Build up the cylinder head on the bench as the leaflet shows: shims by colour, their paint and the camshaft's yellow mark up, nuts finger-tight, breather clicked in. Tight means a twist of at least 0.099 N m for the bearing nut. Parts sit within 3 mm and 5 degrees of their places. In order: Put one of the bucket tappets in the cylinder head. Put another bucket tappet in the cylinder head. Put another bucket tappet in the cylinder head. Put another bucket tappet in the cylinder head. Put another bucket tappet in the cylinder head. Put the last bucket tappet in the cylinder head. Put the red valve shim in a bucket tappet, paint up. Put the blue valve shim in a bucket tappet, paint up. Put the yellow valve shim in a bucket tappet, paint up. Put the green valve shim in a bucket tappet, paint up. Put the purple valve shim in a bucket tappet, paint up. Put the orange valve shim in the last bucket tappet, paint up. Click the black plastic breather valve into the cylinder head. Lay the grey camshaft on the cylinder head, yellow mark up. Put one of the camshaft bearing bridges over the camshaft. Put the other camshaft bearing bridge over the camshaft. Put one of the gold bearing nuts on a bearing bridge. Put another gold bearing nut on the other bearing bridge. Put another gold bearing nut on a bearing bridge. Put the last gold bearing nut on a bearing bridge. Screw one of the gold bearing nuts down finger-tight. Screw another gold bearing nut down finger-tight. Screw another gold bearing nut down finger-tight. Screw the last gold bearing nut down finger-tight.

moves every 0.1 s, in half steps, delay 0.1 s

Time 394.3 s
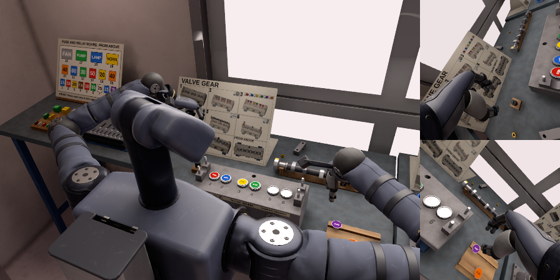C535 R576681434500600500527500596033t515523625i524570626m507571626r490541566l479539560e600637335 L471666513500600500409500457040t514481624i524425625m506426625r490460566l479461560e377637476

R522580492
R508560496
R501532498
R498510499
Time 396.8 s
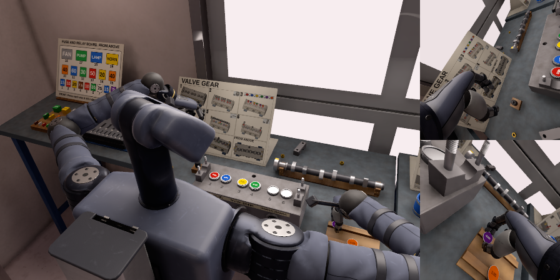C535 R581711431500600500526500597024t515527624i524565626m507565625r490540560l479539554e599642333 L471666513499600500409500457040t514481624i524425625m506426625r490460566l479461560e377637476

R490422503
R484402508r499501498l500501499
R470396512500502500500
R458400518
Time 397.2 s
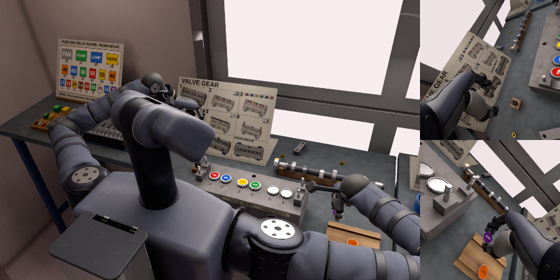C535 R580695432501600500526500597023t515527624i524565626m507565625r490541557l479540552e599639332 L471666513499600500409500457040t514481624i524425625m506426625r490460566l479461560e377637476

R444408523499502502500e513480555 Le499500502
R431418527t500510498r500501499l500501499e514474574 Le499500502
R419434536500502500500e512478595
R409452539e506478610
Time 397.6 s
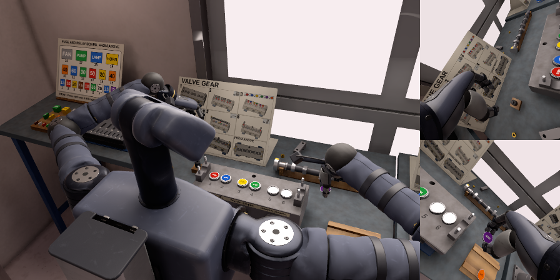C535 R568675437500600500527500596023t515527624i524565626m507565625r490542556l478541551e602636343 L471666513499600500409499458040t514481624i524425625m506426625r490460566l479461560e377637476

R403472541e496480623
R400494541500502500500e488488627
R407526539e480502618
R422552533500502500500e476518600
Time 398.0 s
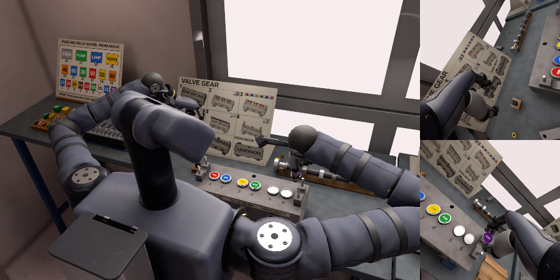C535 R547668445500600500529500596024t515527624i524565626m507565625r490543556l478542551e601632369 L471666513499600500410500457040t514481624i524425625m506426625r490460566l479461560e377637476

R449564521e484528563
R475560509e492526529
R492536501e497518508
R498512499
